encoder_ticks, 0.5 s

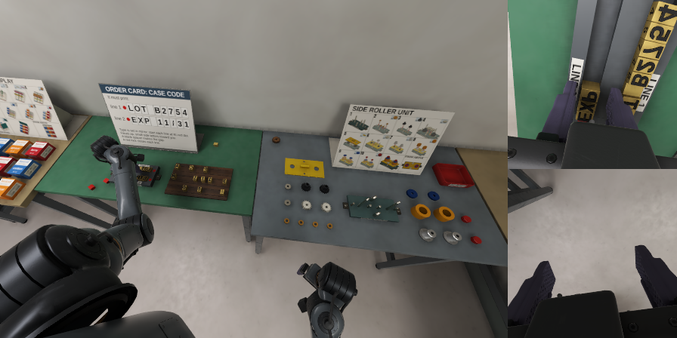R joints -1 10 -36 114 24 -109 13, 350 -100 922, 0 0 -100, 0 -100 0, 94. L joints 3 22 65 78 35 -101 25, 166 736 909, 0 0 -100, 81 59 0, 37. Torso joints 548. Base. Head 42 59. Camera 211 46 1666, 39 35 -85, 67 -74 0
2031,2165,1640,3348,2323,813,2200,94,2081,2300,2789,2933,2448,897,2330,37,548,0,0,2048,2526,2714

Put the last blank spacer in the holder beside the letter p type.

2031,2165,1640,3348,2323,813,2200,94,2082,2308,2547,2989,2648,822,2712,37,548,0,0,2048,2524,2714
